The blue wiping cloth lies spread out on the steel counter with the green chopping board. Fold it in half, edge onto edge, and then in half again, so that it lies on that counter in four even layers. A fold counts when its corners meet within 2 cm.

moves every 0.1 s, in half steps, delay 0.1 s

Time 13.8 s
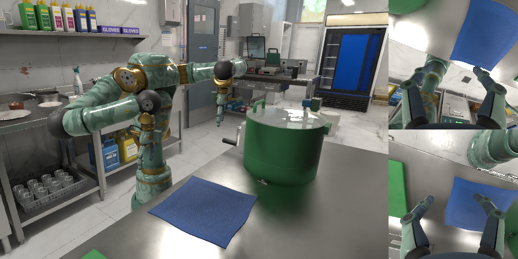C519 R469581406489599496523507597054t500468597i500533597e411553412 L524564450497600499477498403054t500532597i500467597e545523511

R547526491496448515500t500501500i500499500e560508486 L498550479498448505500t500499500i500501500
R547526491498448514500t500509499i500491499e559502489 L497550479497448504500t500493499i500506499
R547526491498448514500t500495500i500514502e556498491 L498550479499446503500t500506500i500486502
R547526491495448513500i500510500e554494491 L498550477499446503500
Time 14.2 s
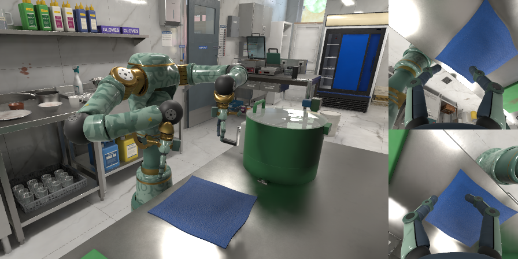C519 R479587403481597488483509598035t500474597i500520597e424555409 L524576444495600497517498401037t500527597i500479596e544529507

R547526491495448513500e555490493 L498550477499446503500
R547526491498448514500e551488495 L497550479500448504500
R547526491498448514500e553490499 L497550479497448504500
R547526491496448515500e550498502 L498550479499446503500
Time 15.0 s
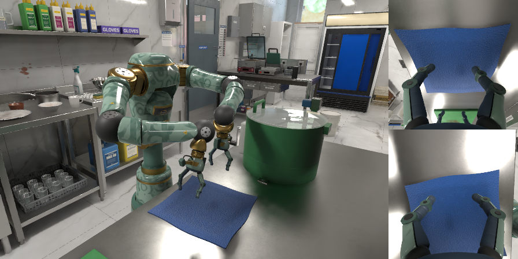C519 R499598397478592467419501559051t500469597i500531597e445554408 L523597434495600492581500441051t500531597i500470597e539541498

L498506501498490501500
hold
R498498505500500500500
hold
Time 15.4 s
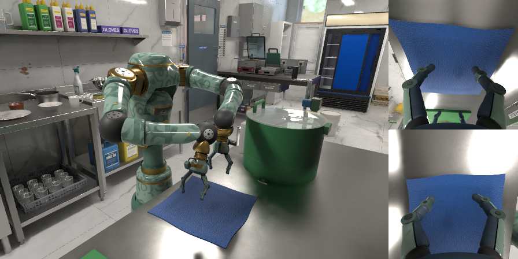C519 R501599397479591465415500553051t500469597i500531597e447554409 L523599433495599491585500447051t500531597i500470597e538543498

R499498503
hold
L498496505
L499496507
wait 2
R499502503 L499504503
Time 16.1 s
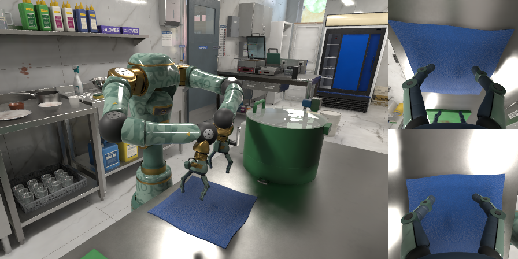C519 R501599397479591465415500553051t500469597i500531597e447554409 L523599433495599491585500447051t500531597i500470597e538542498

R500528504 L499528503
R501556506 L499558503
R501574506 L501576502
R500580504 L499580503
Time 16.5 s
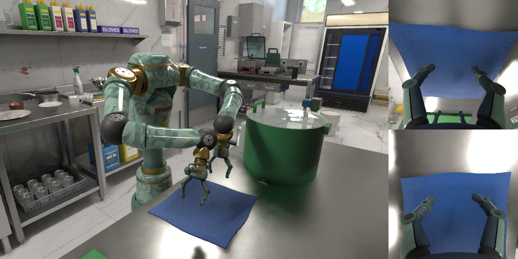C519 R501608397478591465415500553051t500469597i500531597e448558410 L523608433495599491585500447051t500531597i500470597e536549497

R497562504 L499562503
R497538504 L499538503
R499516503 L499518503
R499504503
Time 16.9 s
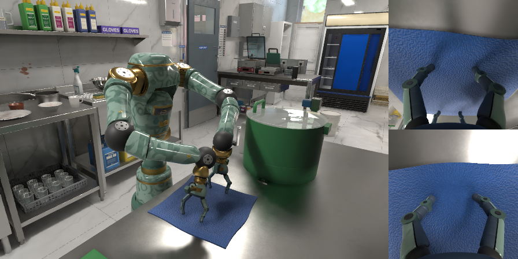C519 R501619397478591465415500553051t500469597i500531597e449562412 L523619433495599491585500447051t500531597i500470597e533554496

hold
Li500499500
Rt500505500i500494501 Lt500495500i500505500
hold
Ri500495500
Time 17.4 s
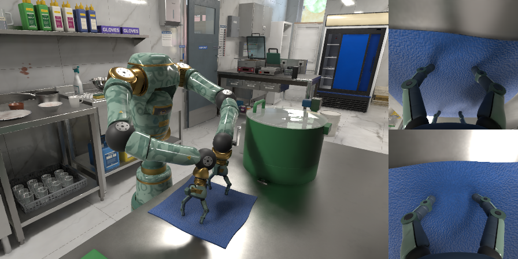C519 R501620397479591465415500553049t500470597i500530597e449563412 L523620433495599491585500447049t500530597i500470597e533554496

R499500503t500505500i500495500 Lt500496500i500505500
Ri500495500 Lt500496500i500505500
Rt500505500i500495500 Lt500496500i500505500
Rt500505500i500495500 Lt500495500i500505500
Rt500505500i500495500 Lt500495500i500505500
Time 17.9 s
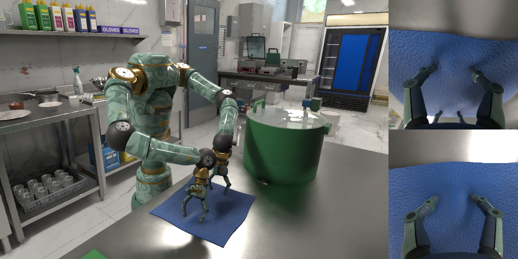C519 R501620397479591465415500553039t500476597i500526597e449563412 L523620433495599491585500447040t500525597i500474596e533554496

Rt500505500i500495500 Lt500495500i500505500
Rt500505500i500500501 Lt500495500i500500501
Rt500506500i500501500 Lt500495500i500499500
Rt500506500 Lt500495500
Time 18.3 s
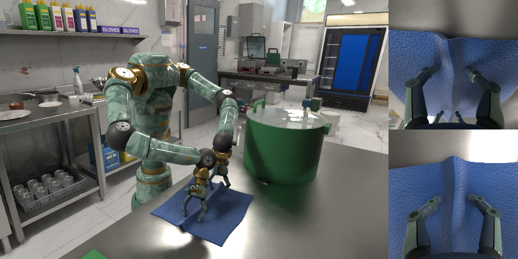C519 R501620397479591465415500553032t500480597i500523597e449563412 L523620433495599491585500447033t500521597i500477596e533554496

Rt500506500 Lt500495500
Rt500506500 Lt500495500
Rt500506500 Lt500495500
Rt500506500 Lt500495500
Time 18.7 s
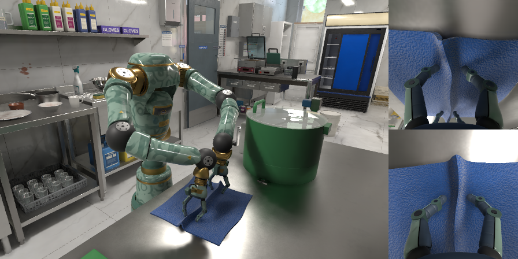C519 R501620397479591465415500553026t500486597i500523596e449563412 L523620433495599491585500447029t500516596i500476596e533554496

Rt500505500 Lt500495500
Rt500505500 Lt500495500
Rt500505500 Lt500495500
Rt500505500 Lt500495500
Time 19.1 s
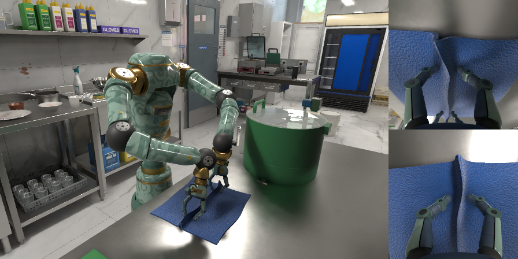C519 R501620397479591465415500553019t500493596i500523596e449563412 L523620433495599491585500447023t500510596i500476596e533554496

Rt500505500 Lt500495500
Rt500505500 Lt500496500
Rt500504500 Lt500496500
Rt500503498i500493499 Lt500496501
